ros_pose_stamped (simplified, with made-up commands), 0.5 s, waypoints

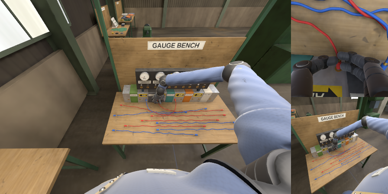R 810 -246 46, 28 -3 -96, 13 99 1, 0, tips 0 -15 160, 15 3 160, -15 13 161. Base. Camera 135 -19 883, 67 -9 -73, -14 -99 0
pose: {position: {x: 0.8095, y: -0.2465, z: 0.0460}, orientation: {x: 0.066, y: 0.988, z: -0.006, w: 0.141}}
gripper: {position: 0.0004}
thumb: {thumb_x: 0.0000, thumb_y: -0.0148, thumb_z: 0.1598}
index: {index_x: 0.0152, index_y: 0.0034, index_z: 0.1604}
middle: {middle_x: -0.0152, middle_y: 0.0127, middle_z: 0.1607}
base: {forward: 0.0000, left: 0.0000, turn_left: 0.000}

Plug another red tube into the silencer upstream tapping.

pose: {position: {x: 0.8233, y: -0.2460, z: 0.0492}, orientation: {x: 0.062, y: 0.987, z: -0.005, w: 0.145}}
gripper: {position: 0.0000}
thumb: {thumb_x: 0.0000, thumb_y: 0.0075, thumb_z: 0.1438}
index: {index_x: 0.0152, index_y: -0.0133, index_z: 0.1490}
middle: {middle_x: -0.0152, middle_y: -0.0044, middle_z: 0.1503}
